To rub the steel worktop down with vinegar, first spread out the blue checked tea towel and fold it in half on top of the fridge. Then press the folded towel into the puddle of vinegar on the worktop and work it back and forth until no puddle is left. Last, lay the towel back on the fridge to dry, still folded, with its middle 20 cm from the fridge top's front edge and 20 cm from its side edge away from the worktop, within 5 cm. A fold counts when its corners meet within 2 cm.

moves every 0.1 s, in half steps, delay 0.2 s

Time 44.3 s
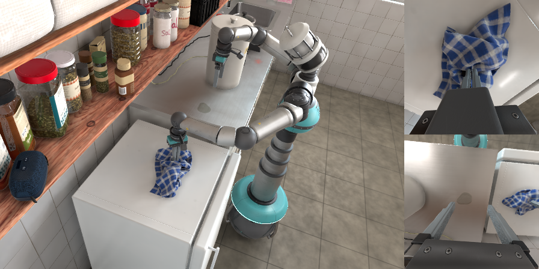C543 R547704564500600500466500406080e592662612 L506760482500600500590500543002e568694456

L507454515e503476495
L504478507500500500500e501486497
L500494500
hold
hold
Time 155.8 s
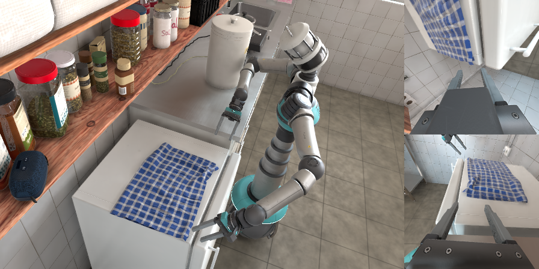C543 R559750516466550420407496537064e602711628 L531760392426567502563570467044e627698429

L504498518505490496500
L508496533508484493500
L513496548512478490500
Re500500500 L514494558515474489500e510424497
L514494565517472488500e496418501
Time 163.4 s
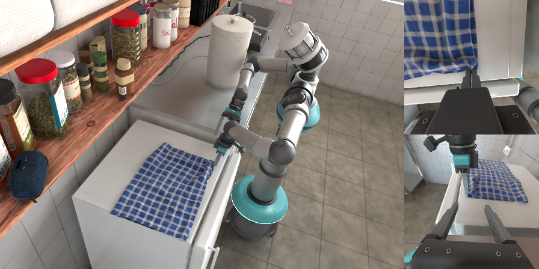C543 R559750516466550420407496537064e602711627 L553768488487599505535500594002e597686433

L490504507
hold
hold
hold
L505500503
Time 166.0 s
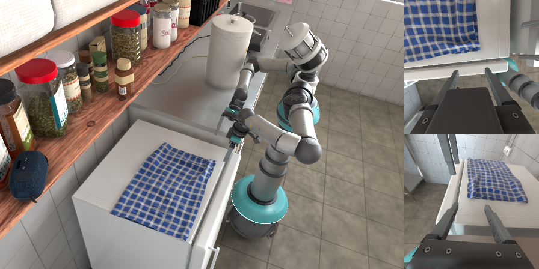C543 R559750516466550420407496537064e602711627 L563745481487599505535499594063e616677429

L499500498
hold
hold
hold
hold
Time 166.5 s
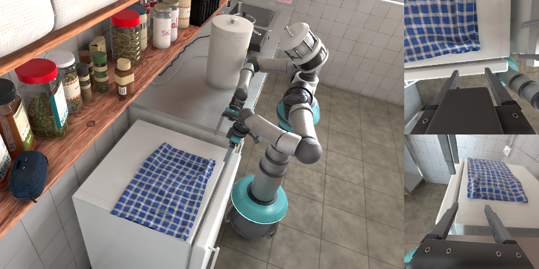C543 R559750516466550420407496537064e602711627 L563745481488599505535499594063e616677429

hold
hold
hold
hold
hold
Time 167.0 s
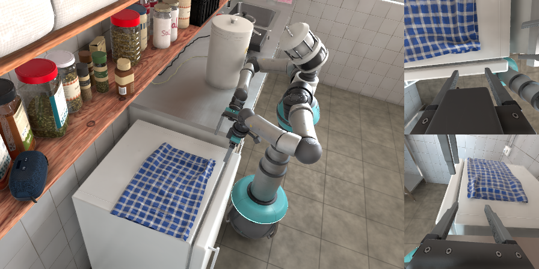C543 R559750516466550420407496537064e602711627 L563745481488599505535499594063e616677429

hold
hold
hold
hold
hold
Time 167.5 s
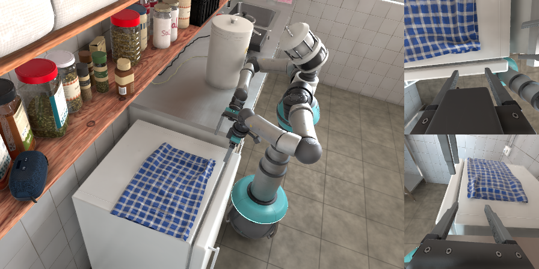C543 R559750516466550420407496537064e602711627 L563745481488599505535499594063e616677429

done
